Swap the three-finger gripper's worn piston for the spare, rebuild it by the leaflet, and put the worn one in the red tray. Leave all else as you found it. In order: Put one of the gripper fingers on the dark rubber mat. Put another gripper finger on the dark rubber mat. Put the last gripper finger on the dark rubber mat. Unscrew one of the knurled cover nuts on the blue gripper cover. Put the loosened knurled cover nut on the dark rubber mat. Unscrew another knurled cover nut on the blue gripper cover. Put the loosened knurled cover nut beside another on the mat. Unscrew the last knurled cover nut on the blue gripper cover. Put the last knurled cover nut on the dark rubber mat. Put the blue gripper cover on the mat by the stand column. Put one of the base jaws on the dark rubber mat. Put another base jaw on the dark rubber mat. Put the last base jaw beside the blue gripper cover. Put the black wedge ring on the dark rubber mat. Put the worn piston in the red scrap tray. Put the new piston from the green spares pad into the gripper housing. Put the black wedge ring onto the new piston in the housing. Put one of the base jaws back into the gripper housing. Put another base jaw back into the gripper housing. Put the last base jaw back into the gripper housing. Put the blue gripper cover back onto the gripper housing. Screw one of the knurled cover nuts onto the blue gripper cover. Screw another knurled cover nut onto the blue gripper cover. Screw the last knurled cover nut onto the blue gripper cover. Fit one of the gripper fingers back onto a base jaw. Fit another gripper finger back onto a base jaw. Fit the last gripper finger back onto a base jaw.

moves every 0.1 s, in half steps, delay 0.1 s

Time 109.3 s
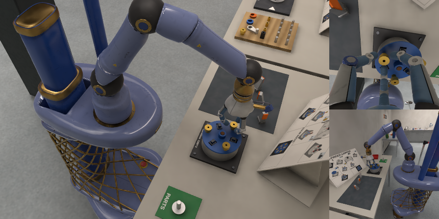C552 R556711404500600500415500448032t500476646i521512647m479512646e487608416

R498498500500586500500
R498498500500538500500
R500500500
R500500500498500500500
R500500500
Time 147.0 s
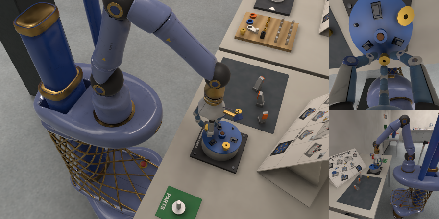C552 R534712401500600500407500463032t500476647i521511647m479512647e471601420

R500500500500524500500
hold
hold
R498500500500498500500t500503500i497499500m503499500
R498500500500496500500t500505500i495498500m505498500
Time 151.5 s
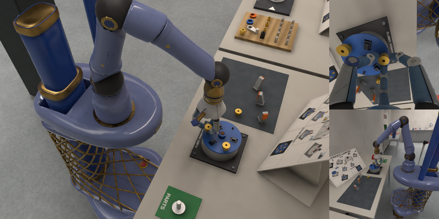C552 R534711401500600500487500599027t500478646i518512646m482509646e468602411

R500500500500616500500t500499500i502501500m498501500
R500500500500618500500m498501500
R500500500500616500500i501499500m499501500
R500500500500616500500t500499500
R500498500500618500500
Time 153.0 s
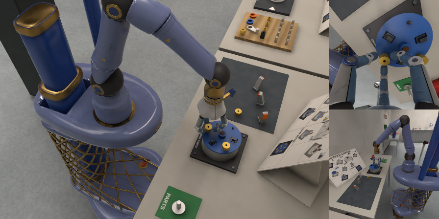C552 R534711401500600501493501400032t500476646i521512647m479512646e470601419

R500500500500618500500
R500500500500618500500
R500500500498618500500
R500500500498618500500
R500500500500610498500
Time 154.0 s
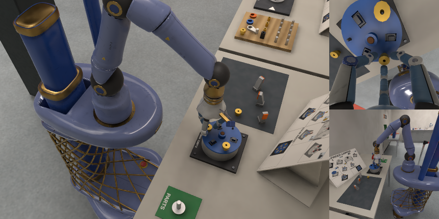C552 R534711401500600500400500492032t500476646i521512647m479512646e471601421

Rt500504500i495497500m504498500
R500500500500496500500
R498500500500492500500t500504500i495497499m504498500
R500500500500480500500t500504500i499500499m504498500
R500498500500464500500t500502500m504498500
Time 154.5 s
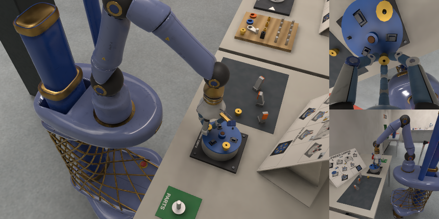C552 R534711401500600500401501486023t500480646i517510647m483510646e470601421

R500498500500430500500t500500499i498499499m501500500
R500500500498400500500t500504498i492494497m506497497
R500500500498386500500t500510496i486489493m512494493
R500500500500382500500t500513494i483487490m516492491
R500500500500382500500
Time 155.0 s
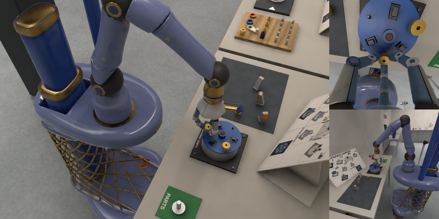C552 R534711401501600500452500412020t500482646i515511646m485509646e470601419

R500498502500384500500i485487491m514492492
R500498502500384500500
R500500502500382502500t500511495
R500500502500382502500
R500498502500382500500
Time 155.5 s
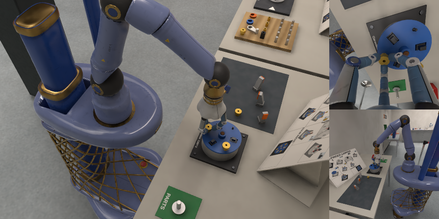C552 R534711401500600500557500418019t500482646i515510646m485509646e470601418

R500498502500384500500
R500500502500384500500
R500500502500382502500e496500484
R498500502500382502500i486486491m515493492
R498500500500382500500
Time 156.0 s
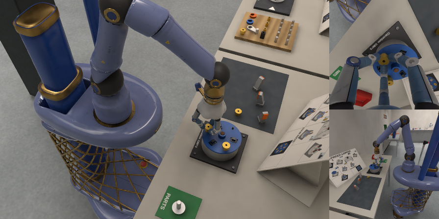C552 R534711401500600500600500504019t500482646i514510646m485508646e469601415

R498500500500384500500
R500500500500382500500
R500500500500384500500
R498500500500384500500
R498500500500384500500
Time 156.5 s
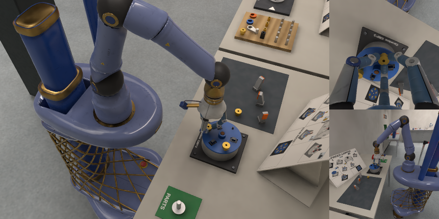C552 R534711401500600501542499591019t500481646i516509646m486509645e468602412

R500500500498382500500
R500498500498382500500t500513494m512492493
R500496500500382500500
R500496500500390500500m510491494
R500496500500432500500
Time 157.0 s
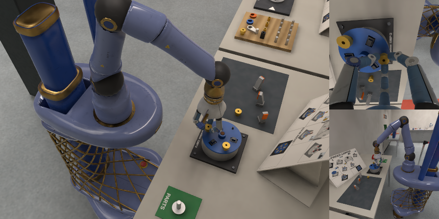C552 R534711401500600500430500571019t500481646i516508647m487509645e467602409

R500498502500476500500
hold
hold
R500478500
R504456502500506500500
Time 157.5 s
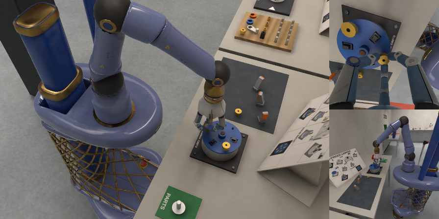C552 R534709401500600500423500564019t500481646i516508647m487508645e466602409

R514458516500530500500
R525474531502558500500
R537490545502582502500
R543504555502596502500i484489490m509490494
R545516557502602502500
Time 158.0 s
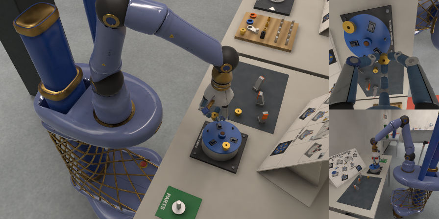C552 R541703411499600501471499596019t500481646i516508647m487508645e470602412

R547520557502604502500
R547524557502604502500
R545526557502604500500
R545530557502604500500
R547532559502604502500
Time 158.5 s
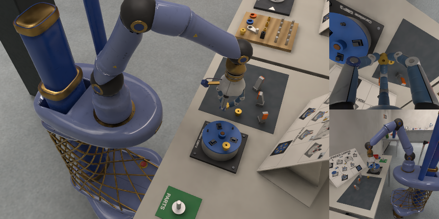C552 R554710427499600503564498577019t500481646i515508646m486507645e485608414

R547534557502604504500e555528521
R545536557500604504500e553528525
R545540557500604502500
R541544553500598502500
R531546541502576502500
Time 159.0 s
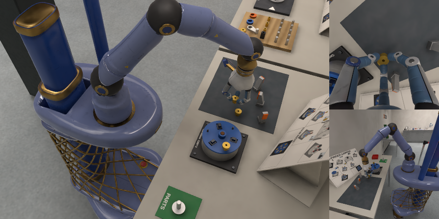C552 R565720441498600504600502500019t500481646i515508646m486507645e497614420

R521544527502550500500
R510532510500524498500
R502520502
R498510500t501514494m509492495
hold
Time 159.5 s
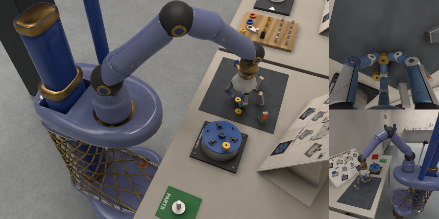C552 R569729446499600505595503468019t500481646i515508646m486507645e505620426

hold
R500500500
hold
hold
hold
R500500500
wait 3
Rt501510495i490491494m506494496
R500502500t500503499i497497499m502498499
Rt500499500i501500500m499500500
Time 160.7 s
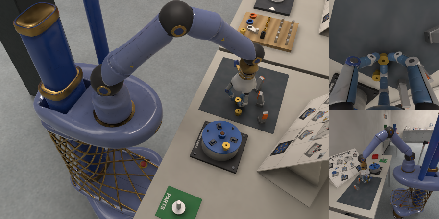C552 R569729446499600505595503469020t500480646i516508646m485507646e505620426

R500502498500498500500t500499500i501501500m499501500
Rt500498500i501501500m498501500
R498496500t500498500i502501500m498501500
R498478500t500494500i506504500m494504501
R498458496500504500500t500493500i508505500m492505501
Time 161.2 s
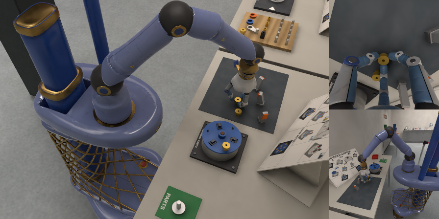C552 R569728446499600505595503469026t500477647i518510647m483509646e505620426

R493448476500530502500t500495500i506504500
R485450454498562504500m496503500
R478456433498584504500
R474462423498600504500m499501500
R472468419496606504500
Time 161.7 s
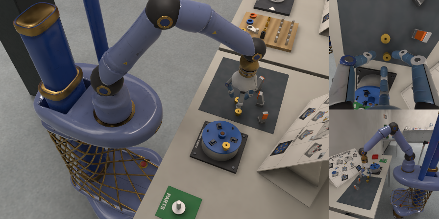C552 R565716435500600505568504427041t500471647i525514647m476514647e497613425

R472474419496604504500
R472478419496606504500
R470480419496606504500
R472480419498606504500
R472482419498606502500
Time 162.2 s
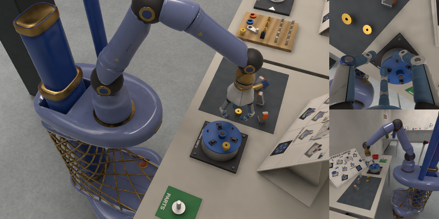C552 R557708410500600503464503407041t500471647i525514647m475514647e487607424

R470486419496606502500
R472488421496604502500
R472492419496604502500
R474498425496598502500
R479506441498578500500
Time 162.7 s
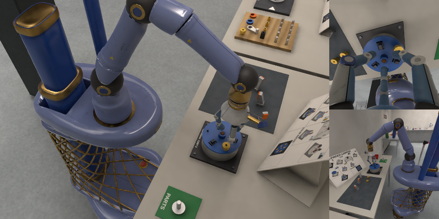C552 R550706390500600501405500470041t500471647i525514647m475514647e485606422

R487512460498554500500
R492510480498528500500
hold
R498500500
hold
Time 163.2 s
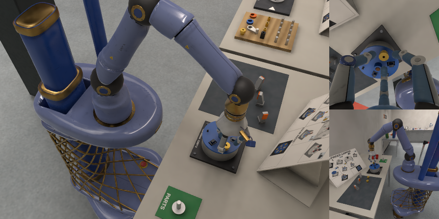C552 R547708383500600500400500504041t500471647i525514647m475514647e486607421

R500502500t500503500i497498500m503499500
R500508502t500505500i495497500m504498500
R500516502t500505500m504497500
R502520502t500505500i495497500m504497500
R500518500t500505500i495497500m504497500
R500510500t500505500i495497500m505498500
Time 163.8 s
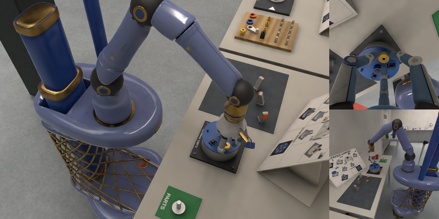C552 R547711383500600500400500504031t500477647i520512647m479512647e488608421

Rt500505500i495497500m505498500
R500500500t500501500i495497500m505498500
Ri500500499m502499500
Rt500509496i489494494m510494495
R500500500500494500500t500518492i480488487m519489488
R500500500500486500500t500520490i476486485m522487485
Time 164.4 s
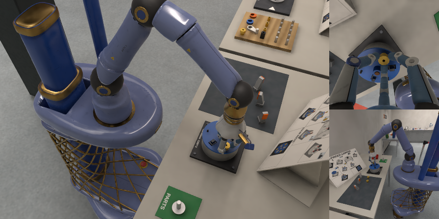C552 R547712383500600500400500504020t500481647i515509647m485509647e488608421

R500500500500468500500t500516492i481488489m518489489
R500498500500448502500i482487489
R500498500500422502500i483487489
R500500502500398500500t500516492i481486488m518489488
R500498502500386500500t500518490i479485485m521487486
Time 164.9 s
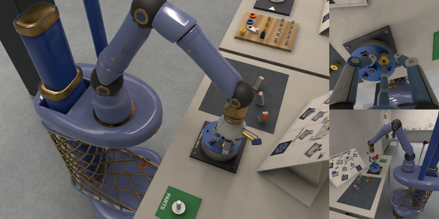C552 R547712383499600500407499464018t500482646i514510646m485509646e487608419

R500498502500384500500t500520489i476483483m523486484
R500498502502386500500t500521489i475483482m524485483
R500498502502384500500i476482482
R500498502500386500500
R500498502500384500500
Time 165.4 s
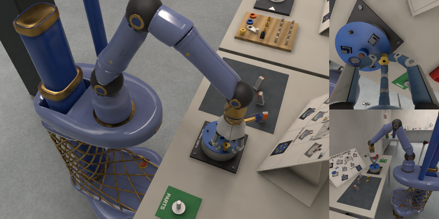C552 R547712383500600500488500401018t500483646i514510646m486509646e485607414

R500498502500384502500
R500498502500384502500
R500498502500386500500
R500498502502386500500
R500498502500384502500e491502474
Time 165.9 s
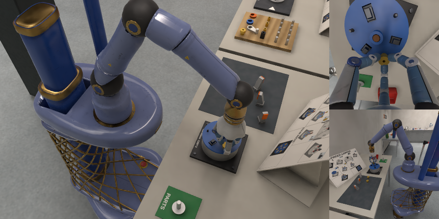C552 R547712383501600500583499444018t500483646i514510646m486509646e483607410

R500498502500384500500
R498498502502386500500i477481483
R498498502500386500500
R500498502500384500500
R500498502500384500500
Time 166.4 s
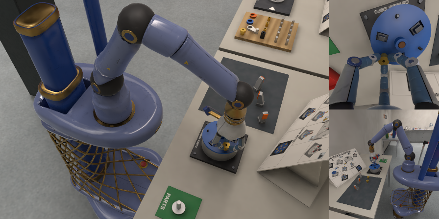C552 R547712383500600500582500558018t500482646i514509646m485509646e480608403

R500498502500386500500
R500498502500386500500
R500498500500384500500
R500498500500384500500
R500498502500384500500
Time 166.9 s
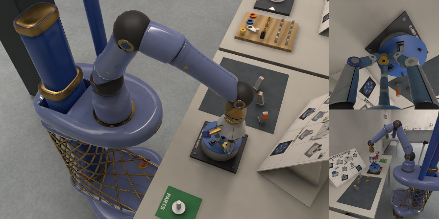C552 R547712383500600500497500600018t500482647i514509646m486508646e478609398

R500498502500392500500
R502498502500434500500
R502498500500478500500
Ri477482482m522484484
hold
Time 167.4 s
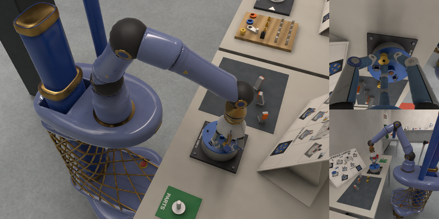C552 R547712383499600500431500572018t500482647i515508646m486509646e477611394

Rt500517492i481486488m517487489
Rt500506498i493495497m506496497
R502498502500508500500t500499500i500501500m500501500
R502500502500520500500t500499500i501500500m499501500
R500500500502538500500t500498499i501501499m498501499
R500500500500572498500t500498499i501501499
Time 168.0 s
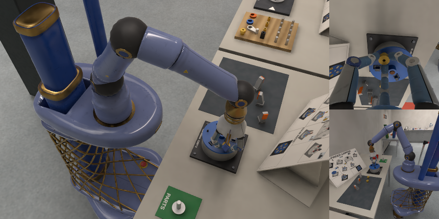C552 R547712383499600500442500581023t500480647i518509647m485511646e477610395

R500500500500602500500t500496499i504503499m495502500
R500498500500614500500t500496500
R500500498500618500500t500497500m496501501
R498500500500618500500t500499500i501501500
R498498500500618500500t500501500
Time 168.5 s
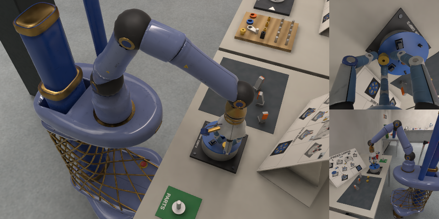C552 R547712383500600500541500591032t500475646i521512646m480512646e479609401

R500500500500618500500
R500500498500618500500
R500498500500616500500
R500498500500618500500
R500500500500618500500
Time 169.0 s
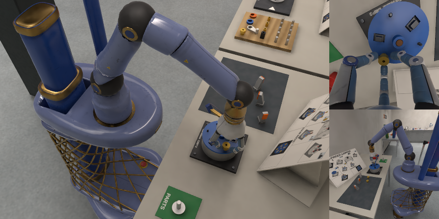C552 R547712383500600500600500502032t500476646i521512646m480512647e481608407

R500500498500616500500
R498500500500618500500
R498500500500618500500
R500500500500616500500
R500500500500618500500
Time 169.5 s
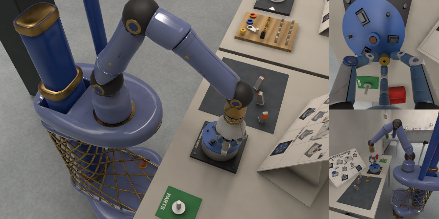C552 R547712383500600500556500417032t500476646i521512646m480512647e483607411

R500500500498618500500
R500498500498618500500
R500498500500618500500
R500500500500616498500e504502510
R500500500498616500500
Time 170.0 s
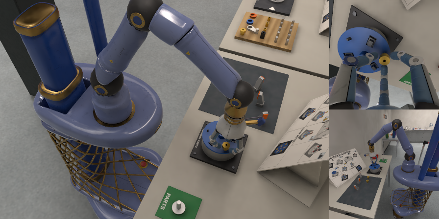C552 R547712383500600500440500420032t500476646i521512646m480512647e486608416

R498500500500616500500
R500500500500618500500
R500500498498610500500
R500498500498568500500
hold
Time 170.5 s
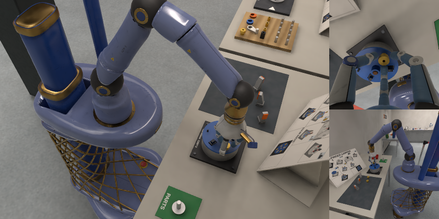C552 R547712383500600500400500499032t500476646i521512646m480512647e488608420

hold
hold
R500500500500498500500t500502500i498499500m502499500
R500500500500496500500t500504500i496498500m504498500
R500500500500496500500t500504500
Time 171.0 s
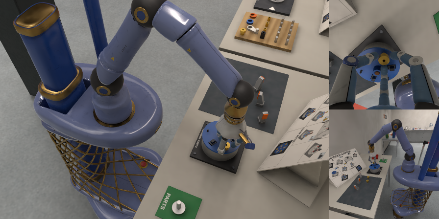C552 R547712383500600500400500503030t500477646i520512646m480511647e488608421

R500500500500492500500t500504500i496497500m504497500
R500500500500480500500t500504500i496497500m504497500
R500500500500464500500t500499500i496497500m504497500
R500500500500432500500t500502499i497498498m504498498
R500500500502400500500t500508497i491494495m510495495
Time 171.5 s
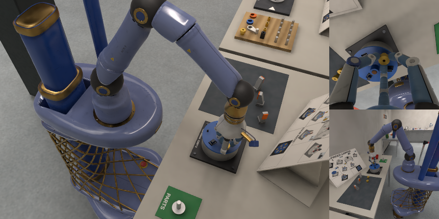C552 R547712383500600499404500471022t500480647i516510647m484508647e487608419

R502500500502386500500t500513494i486490491m515493491
R502500500500382500500t500513494i485489491m516492491
R500498500500384500500i486488491
R500498500500382502500
R502498502500382502500
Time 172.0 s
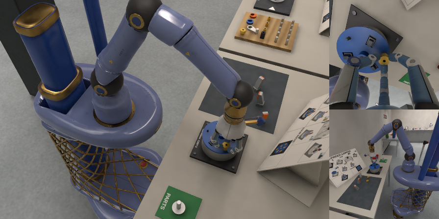C552 R547712383500600499482499402019t500482646i515510646m486509646e485608414

R502498502502382500500
R502498502502384500500
R502498502500384500500
R500500502500384500500
R500500502502384502500i487488492
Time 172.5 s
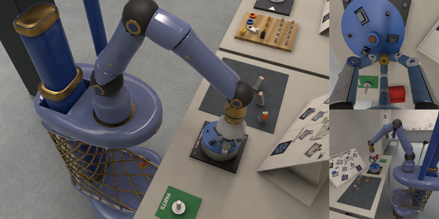C552 R547712383500600499573499432019t500482646i515510646m485508646e483608411

R500498502502382502500
R500498504500382500500
R500500504500384500500
R500500504500382502500
R500500502500382502500i488488492
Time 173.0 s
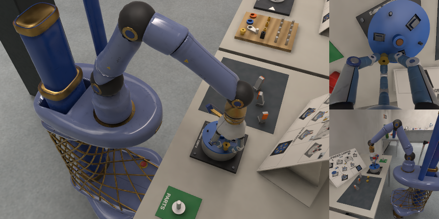C552 R548712383500600499589500545019t500482646i514510646m485508646e481608405

R500500502502382500500
R500500502502384500500
R498500502500384500500e489504472
R498500502500384500500
R500500500500382500500
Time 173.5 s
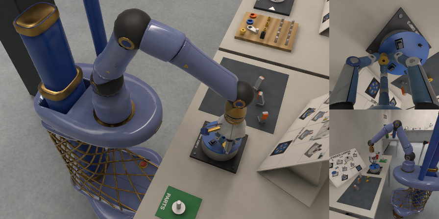C552 R547712383500600500498500600019t500481646i515509646m486508646e478609398

R500500500500384500500
R500500500500392500500
R500500500500432500500
hold
hold
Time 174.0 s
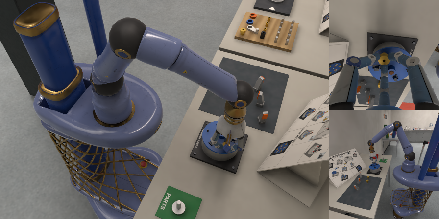C552 R547712383500600500431500572019t500481646i516509646m487508646e476611394

hold
R502500500500502500500t500507497i493494496m507496496
R502500500500506500500t500499500i499500500m500499500
R500500500500518500500i501500500m499500500
R500500500500536500500t500498500i501501500m498500500
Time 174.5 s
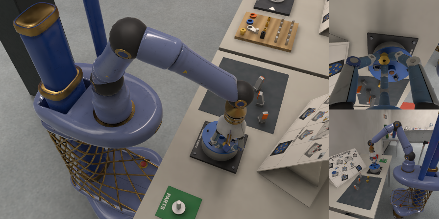C552 R547712383500600500436500577022t500480646i518509646m486510646e477610394

R500500500500570500500t500498500i501501500m498500500
R500500500500602500500t500497500i502502500m498501500
R500498500500614500500t500497500m498501500
R500498500500616500500
R500500498500616500500t500499500m497502500
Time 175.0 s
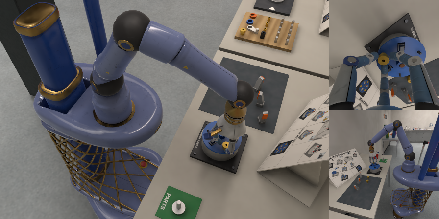C552 R547712383500600500521500598028t500476646i520511646m483511646e479609400

R500500500500618500500m497501500
R500500500500618500500i501501500m497501500
R500500500500618500500
R500498500500618500500
R500498500500616500500
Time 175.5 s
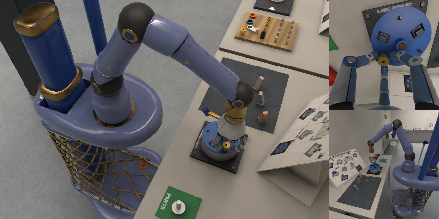C552 R547712383500600500597500524032t500476646i521512646m480512646e481608406

R498500500500618500500
R498500498500618500500
R500500500500618500500
R500500500500616500500
R500500500500618500500
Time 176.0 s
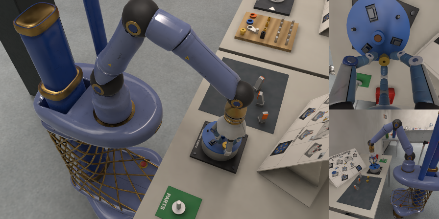C552 R547712383500600500564500423032t500476646i521512646m480512646e483607411

R500498500498616500500
R500500500498616500500
R500500500500616500500
R498500500500618498500
R500500500498618498500e504500512
